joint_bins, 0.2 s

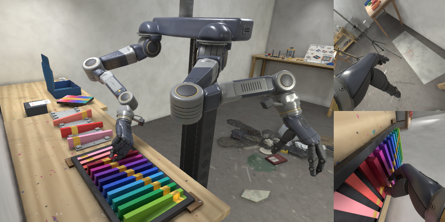R joints 13 68 -112 95 8 -42 19, 460 110 902, 69 -1 -72, 0 100 -1, 3, tips 15 35 124, 16 60 125, 7 45 63, -10 43 56, -22 42 51. L joints 32 73 92 121 -42 -84 -63, 90 571 999, 4 -4 -100, -4 -100 4, 96, tips 15 12 123, 21 -106 124, 4 -106 125, -13 -107 122, -28 -104 102. Torso joints 636. Base. Camera 730 743 1371, -59 -71 -38, -78 62 3

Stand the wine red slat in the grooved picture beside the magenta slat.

129 129 128 128 129 128 128 12 128 124 129 128 131 128 128 128 128 128 128 128 128 128 128 128 128 128 128 128 128 128 255 128 128 128 128 128 128 128 128 128 128 128 128 128 128 128 128 128 128 128
